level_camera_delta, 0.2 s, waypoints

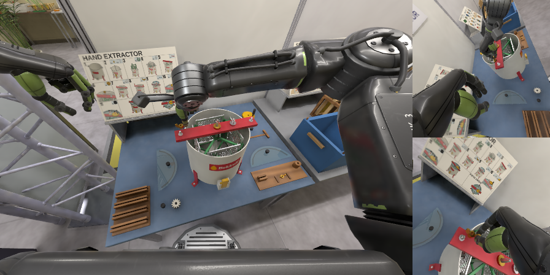R -72 333 347, 0 100 2, -26 -2 97, 0, tips 16 40 124, 17 53 126, 7 45 63, -10 43 56, -22 42 51. L -298 201 258, 0 100 0, -77 0 -64, 15, tips 15 -32 124, 23 -62 125, 6 -62 125, -10 -40 66, -22 -39 60. Base. Camera 1395, 0 77 64, 100 0 0

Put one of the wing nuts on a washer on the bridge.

R497505495502500502501t501510496i502488495m500500500r500500500l501499501 L499500500500501500501t500500500i500500500m500499500r500500500l500500499 B500500500
